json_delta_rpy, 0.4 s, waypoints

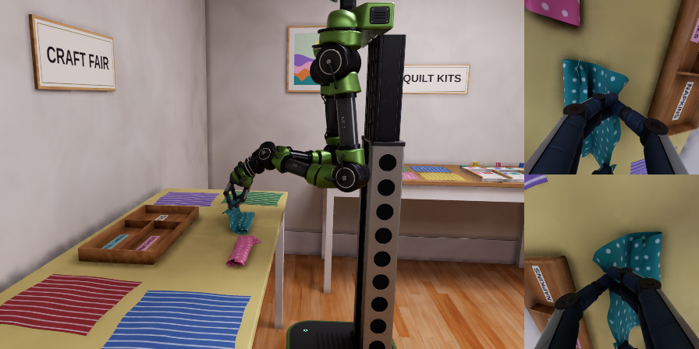R 461 -85 898, 31 0 -95, -95 6 -31, 0, tips 0 -6 146, 12 2 147, -12 2 147. L 459 73 901, 33 0 -94, 94 -1 33, 0, tips 0 6 146, 12 0 146, -12 -4 147. Base. Camera 229 1702 1326, 7 -98 -18, -100 -7 1

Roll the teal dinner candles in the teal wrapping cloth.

{"right": {"position": {"x": -38.4, "y": 0.6, "z": 2.7}, "rotation": {"roll": 0.0, "pitch": -6.4, "yaw": 0.7}, "thumb": {"thumb_x": 0.0, "thumb_y": 18.2, "thumb_z": -9.8}, "index": {"index_x": 0.0, "index_y": -14.9, "index_z": -8.0}, "middle": {"middle_x": 0.0, "middle_y": -14.3, "middle_z": -7.7}}, "left": {"position": {"x": -38.0, "y": 1.0, "z": 0.7}, "rotation": {"roll": 0.1, "pitch": -5.8, "yaw": -0.1}, "thumb": {"thumb_x": 0.0, "thumb_y": -17.5, "thumb_z": -9.2}, "index": {"index_x": 0.0, "index_y": 12.0, "index_z": -6.6}, "middle": {"middle_x": 0.0, "middle_y": 15.4, "middle_z": -7.7}}, "base": {"forward": 0.0, "left": 0.1, "turn_left": 0.0}}
